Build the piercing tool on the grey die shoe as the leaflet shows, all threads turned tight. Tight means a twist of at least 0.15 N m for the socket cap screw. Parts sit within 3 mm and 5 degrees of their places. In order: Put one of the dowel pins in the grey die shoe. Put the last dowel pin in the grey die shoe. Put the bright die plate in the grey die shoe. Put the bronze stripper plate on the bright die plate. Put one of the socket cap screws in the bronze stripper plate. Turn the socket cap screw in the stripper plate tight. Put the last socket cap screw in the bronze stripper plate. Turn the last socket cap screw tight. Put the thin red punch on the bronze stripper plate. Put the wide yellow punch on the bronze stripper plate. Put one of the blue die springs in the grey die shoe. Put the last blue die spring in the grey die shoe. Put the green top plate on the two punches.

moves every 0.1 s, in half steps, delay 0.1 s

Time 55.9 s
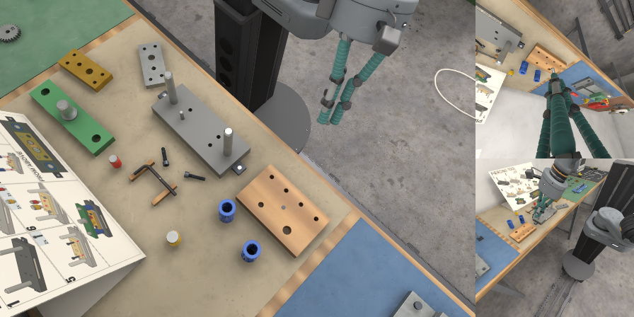C567 R538620322484587454579539547010e581546404

R391490521487508498500e471498476
R391496519480508496500e462500475
R392504517475506494500e449504473
R398518517468504494500e432510474
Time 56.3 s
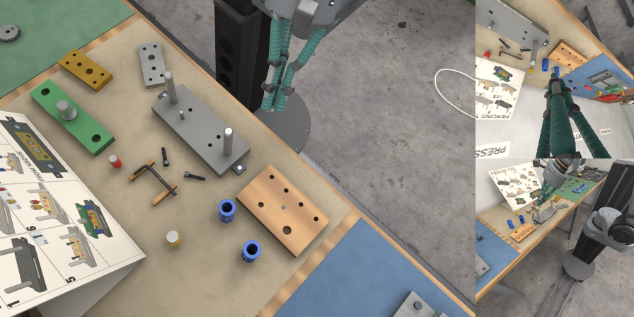C567 R514619327484582445583541537010e572546398

R406534516465502495500e418514481
R426556512463502496500e407522487
R449574506465502495500e400532491
R472582503466502494500e397540494
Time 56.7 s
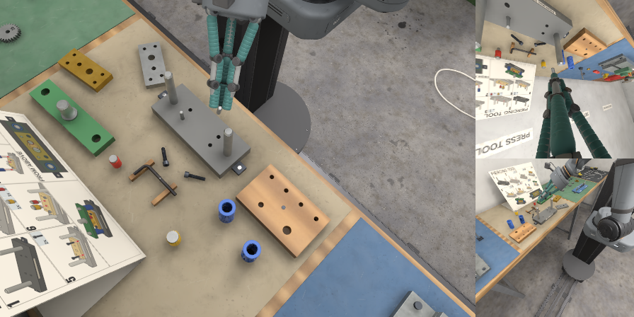C567 R496629329487566426586544525010e552551394

R488582502468500494500e394548497
R497572499475500496500e403550499
R501560497482498497500e418548502
R504548499489498499500e435536501
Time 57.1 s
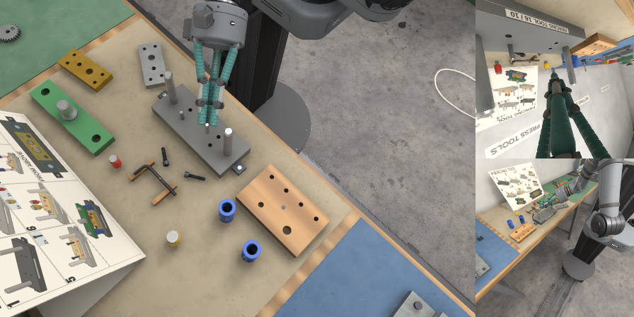C567 R493645330489549414588545514010e531561394

R502536499e455526498
R500518500498500501500
R502506499
hold
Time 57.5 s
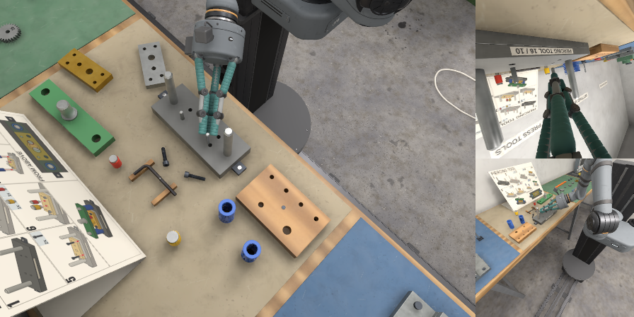C567 R493651329490545411588545513010e525565394

hold
hold
hold
hold
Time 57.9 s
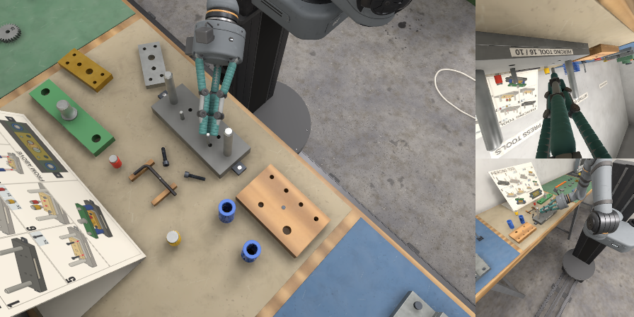C567 R493651329490545411588545513010e525565394

R499498503499500498500
hold
hold
hold
R502504499
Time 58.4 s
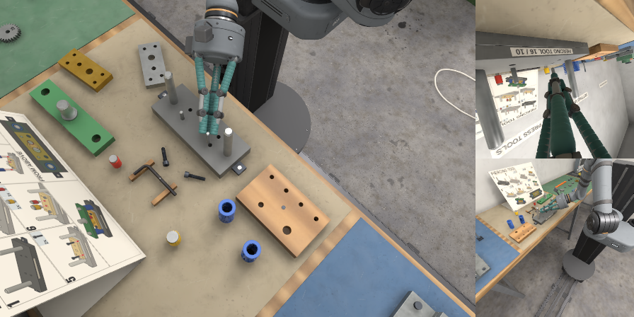C567 R493651330490545411589544513010e525565394

R504508499
R504508499e489502497
R502506499e486496496
R500506500e487500498
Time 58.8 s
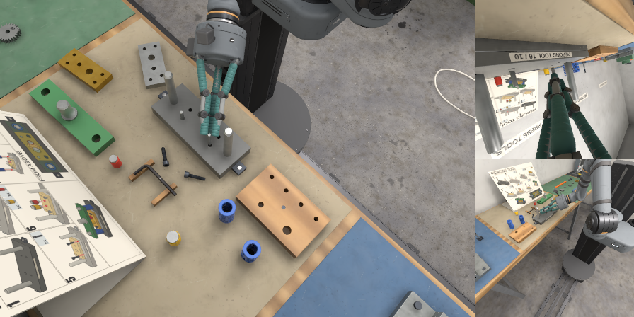C567 R493653329490545411589545512010e523565394

R500506500500498500500e487500498
R502506499e487500498
R500506500e489500499
Re494500500
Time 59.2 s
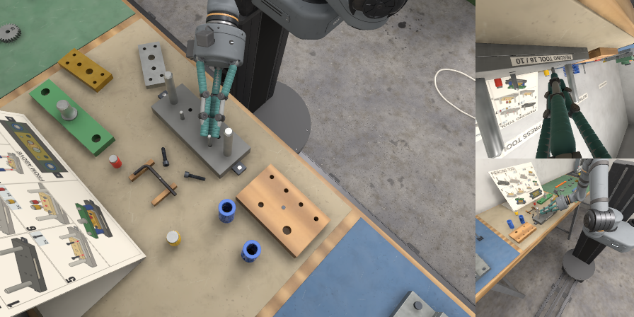C567 R493654329490545411589545513010e520565394

hold
hold
R500504500
R500508500e489502499
R500510500e485500499
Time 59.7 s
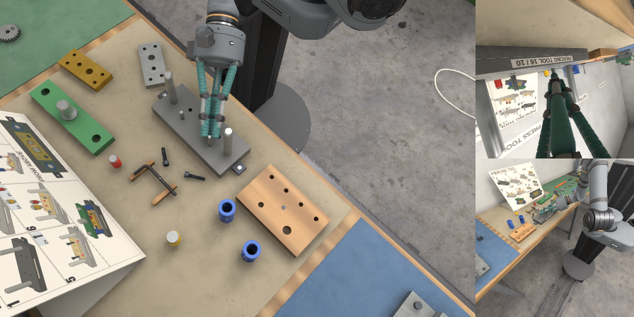C567 R494654329490545411589545513010e519566394

R500510500502500499500e487500498
R500508500
R500508500
hold
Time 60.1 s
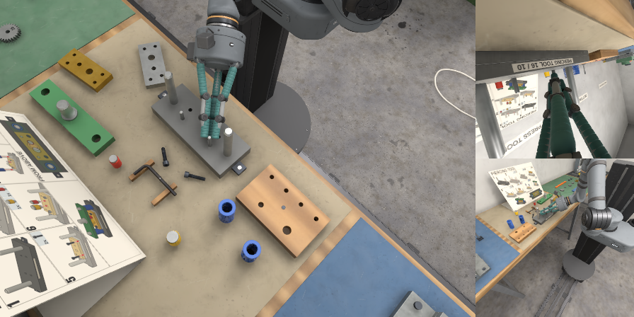C567 R494655330490545411589545513010e517566394

hold
R500504500
R500502500
R500500500
R500498500
R500496500
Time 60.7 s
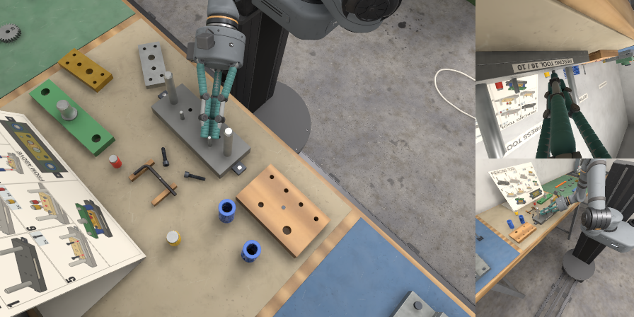C567 R494655330490545411589544513010e517566394

hold
hold
R500498500
R500500500498500501510
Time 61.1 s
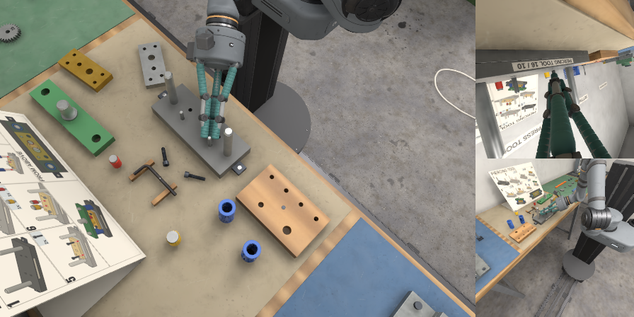C567 R494655329490546412589544513010e518565393

R500500500498500501508
hold
hold
hold
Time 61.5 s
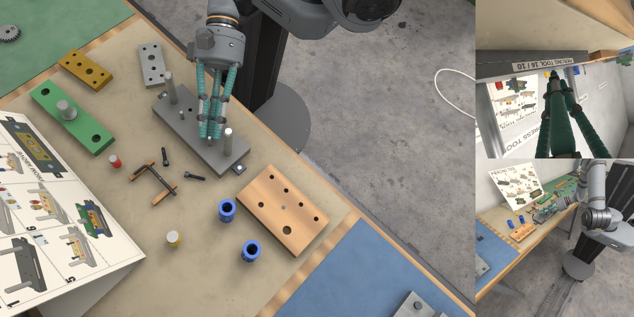C567 R494655329490545411589545513018e517566394

hold
R503494514
R503486528502500499500
R502480527514500497500
R503482514528500495497
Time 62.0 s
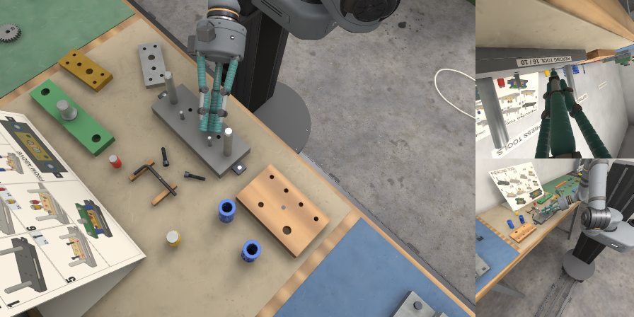C567 R494653334490549413589543515018e521561395

R502486499534500495500
R501488491535498497494
R499490492535498497500
R499492492534500495500
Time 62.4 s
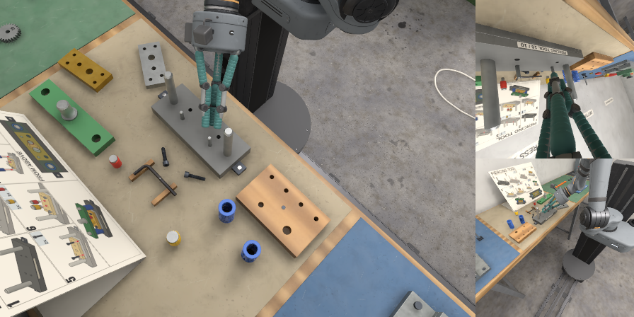C567 R494650333493570429590536526012e534551386

R499494490534502495500
R499494490534502495497
R499494492532500496500
R499494492532500496500
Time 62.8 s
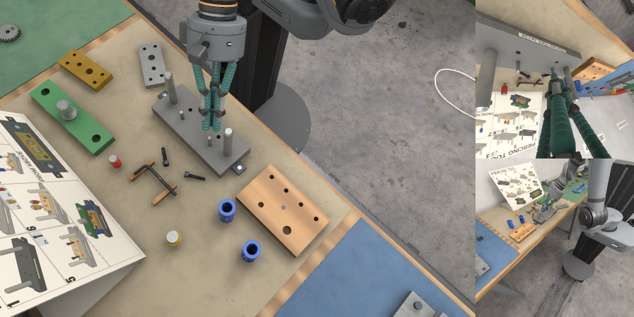C567 R494649331495586450591525534007e541547380

R499494490534500495500
R499496490534500495493
R499498490535502497500
R499498490535502497500
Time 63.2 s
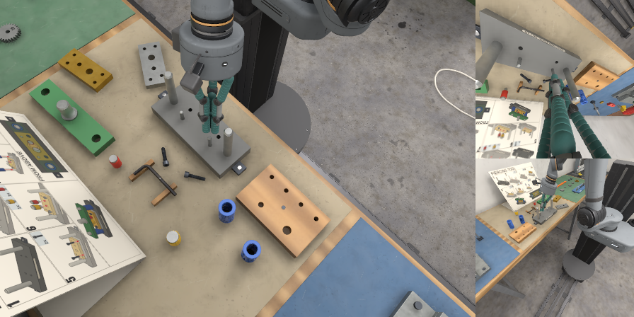C567 R494647329497596473591513539002e540548374

R500500487535500497500
R497504486532500496500
R497512491525500498500
R499520496516500499500
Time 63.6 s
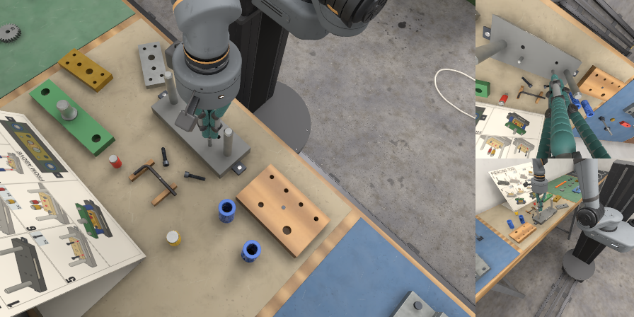C567 R493648326500600497591502540002e535552364

R501514502
R501506502
hold
hold
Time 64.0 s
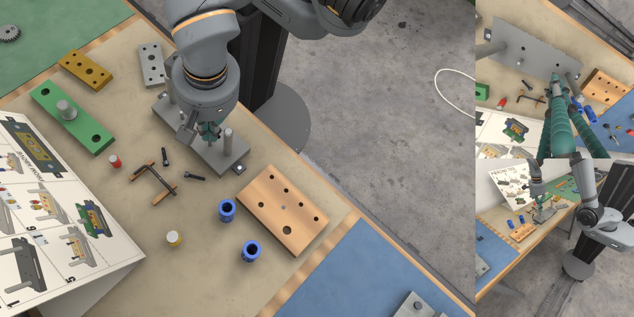C567 R493650326500600500591500540002e533553362

R499502498
R499506498
hold
R500502500
R500506500
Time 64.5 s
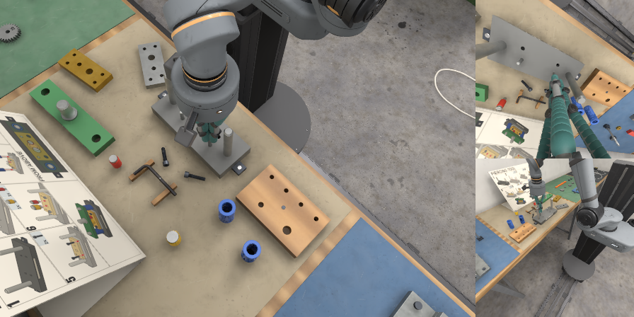C567 R493651326500600500591500540002e533553362

R500514500
R500516500
R500520500
R502520499
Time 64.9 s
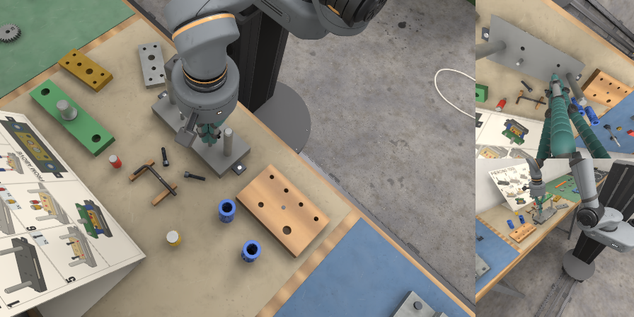C567 R493652326500600499591501540002e533554361

R502520499502500499500
R502518499
R502520499
R500522500
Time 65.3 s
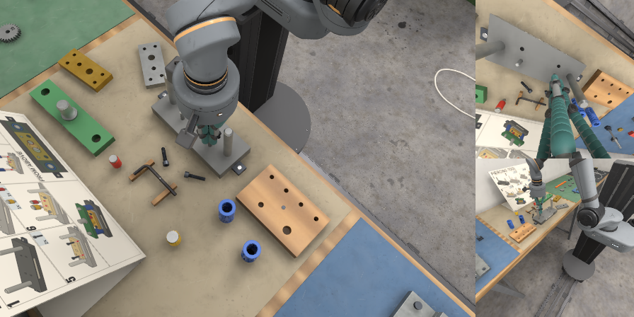C567 R493653326499600499591501540002e533554361

R500524500
hold
hold
R502504499501500497506
R501486504502500499500
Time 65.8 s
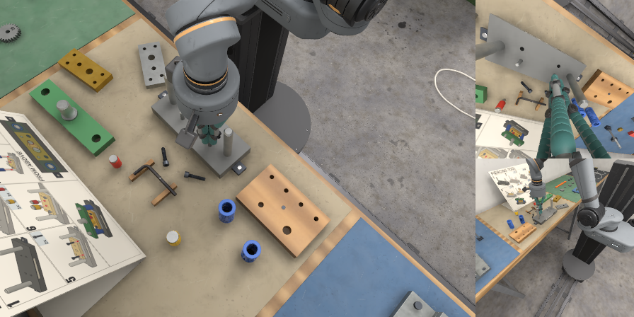C567 R493653326499600499591501540002e533554361

R504474518497502505500
R509472539491502511510
R508480563488504521504
R500488576486504528509
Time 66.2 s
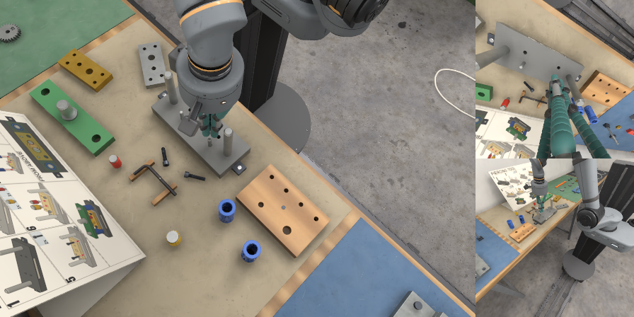C567 R494649332494600495592508539009e542549370

R493496580485506532500
R487500582486506534524
R480500578491506530500
R473502572496508525526
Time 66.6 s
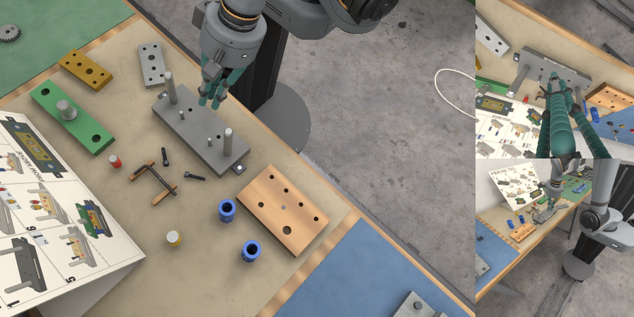C567 R492648349470594484588534533023e558544383

R469506565501508515500
R465506560504506505523
R460508557507506496500
R457510554509506489525
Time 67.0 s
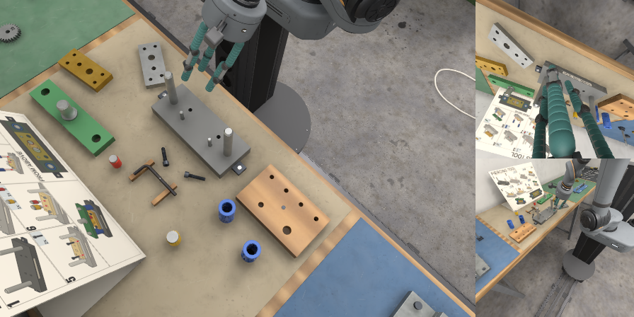C567 R485649363461591486586542529053e556544385

R454510551510506480500
R451512548510506473521e412518495
R443514544511506469500
R440516541510506467510
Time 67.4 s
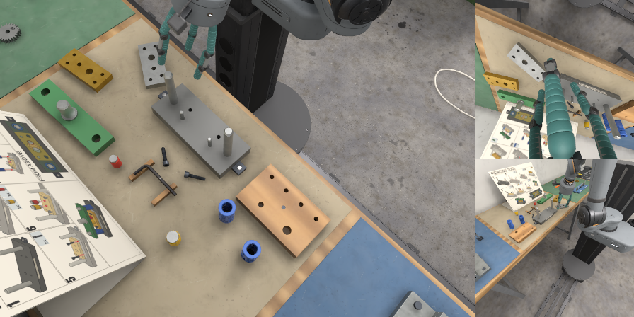C567 R475651374476597494593524527084e537548383

R437518533507504470500
R445522525504504475500
R463524516503502484500
R481526506501502491500
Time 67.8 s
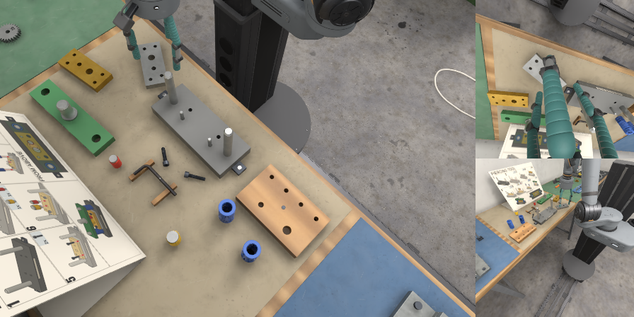C567 R462655381498600500597502525090e514554383

R492518501
hold
hold
hold
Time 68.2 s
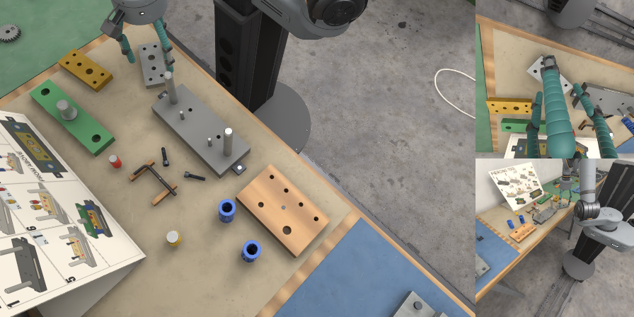C567 R460658381500600500597500524090e511556383

R502512499
R504524499500498500500
R502528499
R499522498
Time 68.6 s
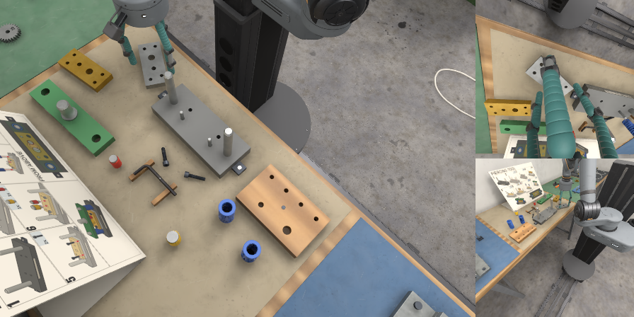C567 R461662381500600500597500525090e510557383

R500516500
R502510499
R500504500
hold
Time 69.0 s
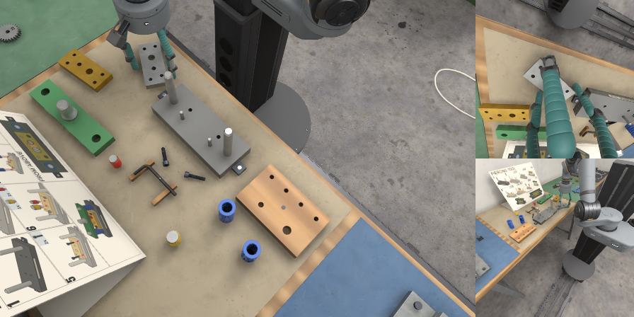C567 R461665381500600500597500525090e509558383

R500500500500500500460
R500500500500500500460
R500500500500500500460
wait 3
R500500500500500500460
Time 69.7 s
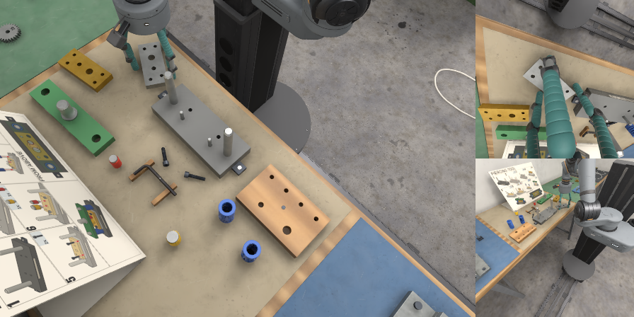C567 R461665381500600500597500525083e509558383

R500500500500500500460
R502500499500500500490
R502500499500500500490
R500500500500500500490
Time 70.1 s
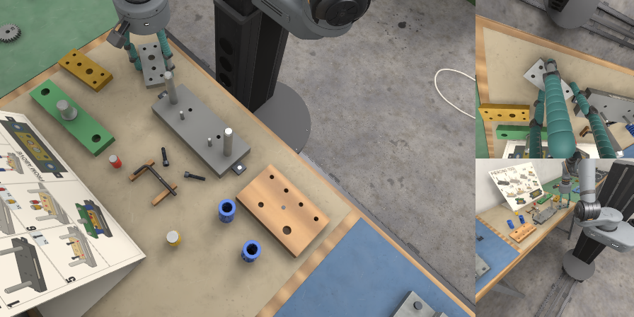C567 R461665381500600500597500525074e509558383

hold
hold
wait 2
R500482500501492502500
R500462500499480504500
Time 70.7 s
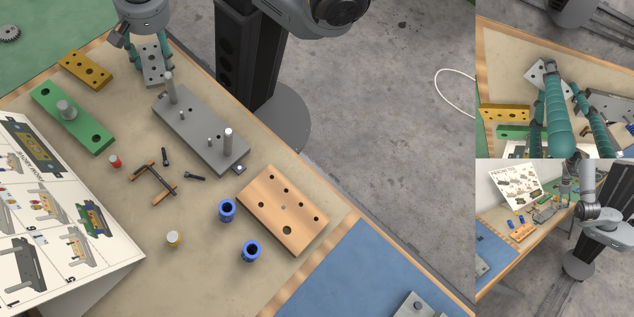C567 R461665381500600500597500525073e510557383

R500444500499464509500
R500434500500450513500
R499434496503442514500
R498440494505440515500
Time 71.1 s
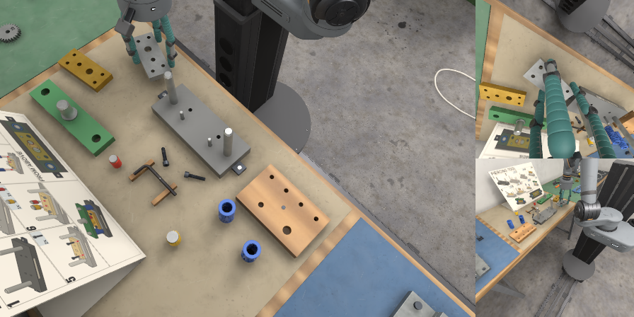C567 R461653381493600499584507554073e519551383

R502448493505440515500
R504452492505440515500
R504454488507440515500
R506456485508440512500
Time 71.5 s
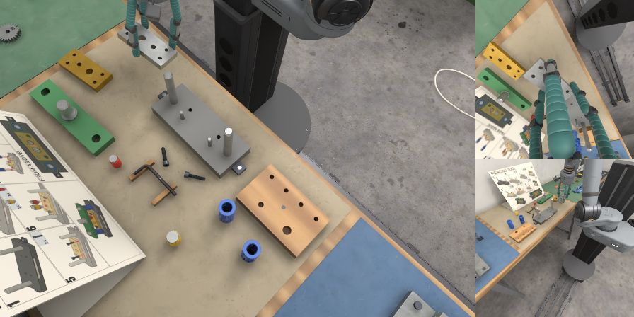C567 R461642379482598498550511586073e530547383

R507458483510440511500
R508460480511440513500
R511464477513438513500
R513466475512438511500
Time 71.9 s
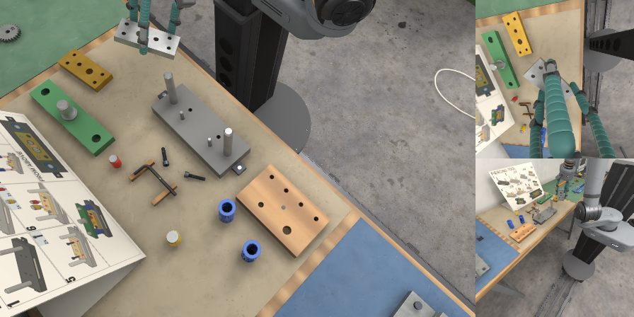C567 R463634375474597496505506600073e539545383

R513468475513438506500
R514470472515438506500
R514470472515438506500
R516472472516438503500
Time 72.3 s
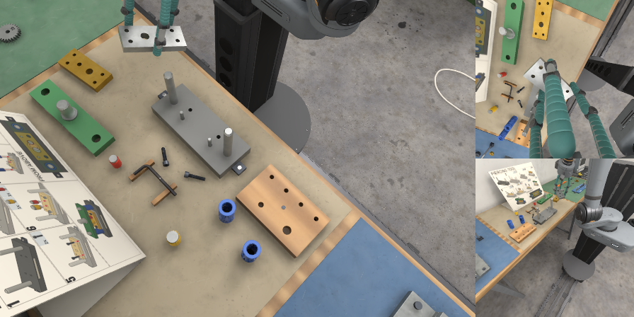C567 R466628369472596493459494591073e544544383

R516474472516436503500
R515476470515436501500
R517476469516438499500
R517476469516440497500
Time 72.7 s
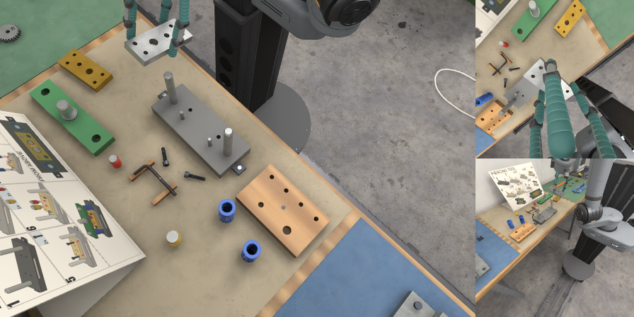C567 R469622362474596493422483560073e545544382

R518478467513438496500
R518480467513438494500
R520482466513440494500
R522482465512440492500
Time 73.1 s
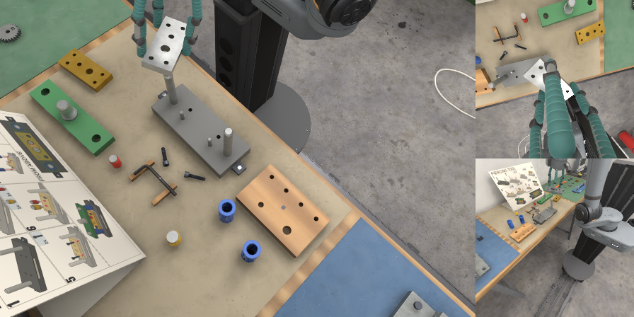C567 R473618355481598493403482516073e542545380

R523484463511440490500
R523486461511440490500
R523492456510440491500
R525502454507440489500
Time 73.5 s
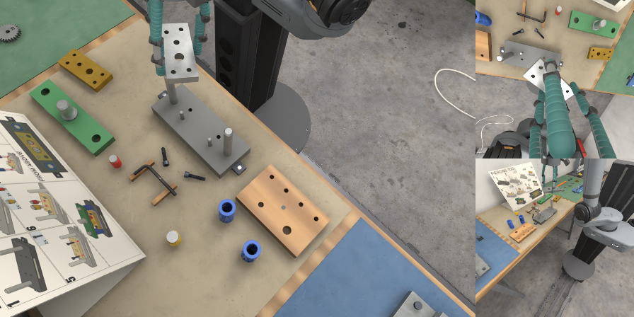C567 R479616347491600497405490469073e536546376

R527518455506440487500
R524538458505446490500
R519566468502466493500
R515586480501486497500
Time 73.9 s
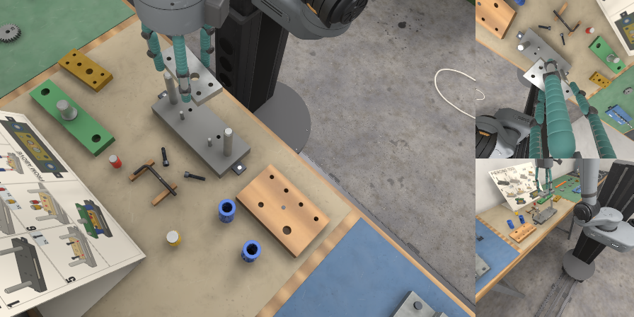C567 R484622337499600500426499433073e532548370

R508586491
R503578497500500500500
R501566502
R501554504
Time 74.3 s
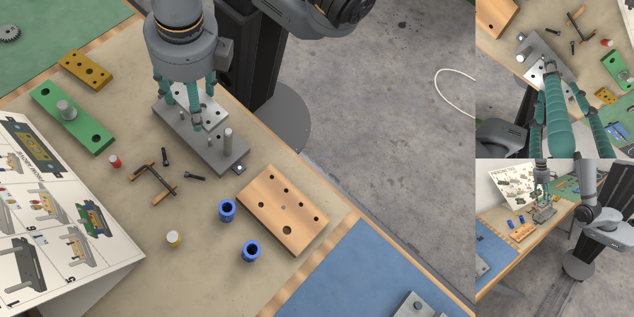C567 R485641335500600500429500430073e530550367

R501540502
R501530502
R501514502
hold
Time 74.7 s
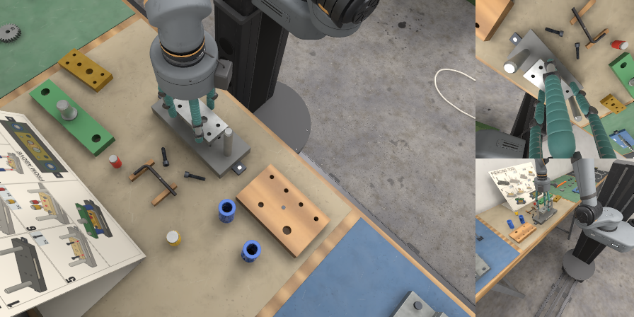C567 R485651335500600500428500430073e529552365

hold
hold
R500498500
R500502500
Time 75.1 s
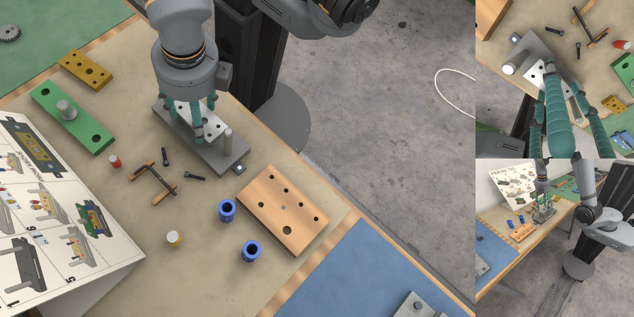C567 R485651335500600500428500430073e529552365

R503504501
R501504502
R501504502
R500506500
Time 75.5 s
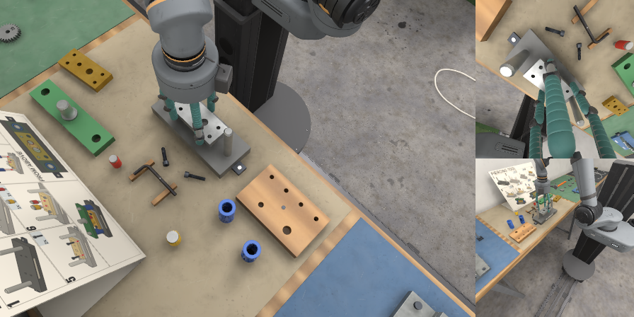C567 R485652335500600500428500430073e528552365

hold
hold
hold
R500506500
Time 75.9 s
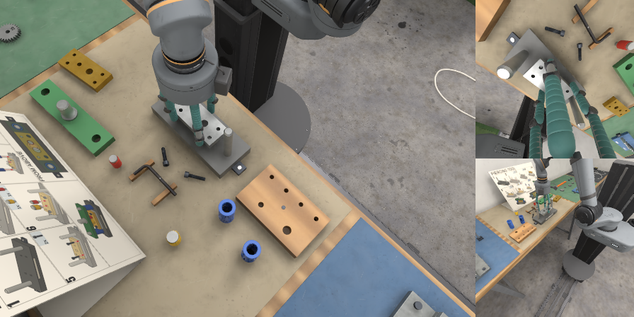C567 R485653335500600500428500431073e528553365

R501518502
R501520502
R500514500
R500510500
